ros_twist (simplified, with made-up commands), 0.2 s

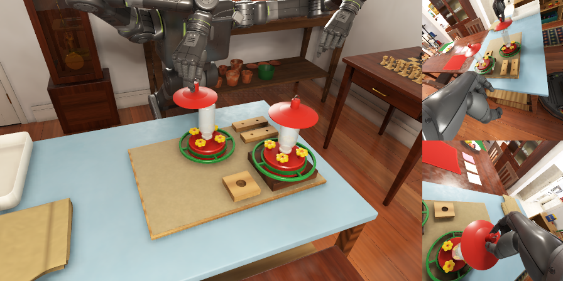R 463 -178 1046, 0 -1 -100, 67 -74 1, 6, tips 15 33 124, 16 64 125, 7 45 63, -10 42 56, -22 42 51. L 417 326 1053, -15 -9 -98, -51 86 0, 26, tips 15 -18 124, 15 -76 126, 6 -44 74, -10 -40 66, -21 -39 59. Base. Camera 1129 -451 1405, -71 35 -61, 43 90 1

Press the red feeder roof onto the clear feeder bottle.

right_twist: {linear: {x: 0.000, y: 0.115, z: -0.025}, angular: {x: 0.00, y: 0.00, z: 0.00}}
right_gripper: {position: 0.000}
right_thumb: {thumb_x: 0.000, thumb_y: 0.000, thumb_z: 0.000}
right_index: {index_x: 0.000, index_y: 0.000, index_z: 0.000}
right_middle: {middle_x: 0.000, middle_y: 0.000, middle_z: 0.000}
right_ring: {ring_x: 0.000, ring_y: 0.000, ring_z: 0.000}
right_little: {little_x: 0.000, little_y: 0.000, little_z: 0.000}
left_twist: {linear: {x: 0.001, y: 0.003, z: -0.001}, angular: {x: 0.00, y: 0.00, z: 0.00}}
left_gripper: {position: 0.027}
left_thumb: {thumb_x: 0.000, thumb_y: 0.000, thumb_z: 0.000}
left_index: {index_x: 0.000, index_y: 0.000, index_z: 0.000}
left_middle: {middle_x: 0.000, middle_y: 0.000, middle_z: 0.000}
left_ring: {ring_x: 0.000, ring_y: 0.000, ring_z: 0.000}
left_little: {little_x: 0.000, little_y: 0.000, little_z: 0.000}
cmd_vel: {linear: {x: 0.000, y: 0.000}, angular: {z: 0.00}}
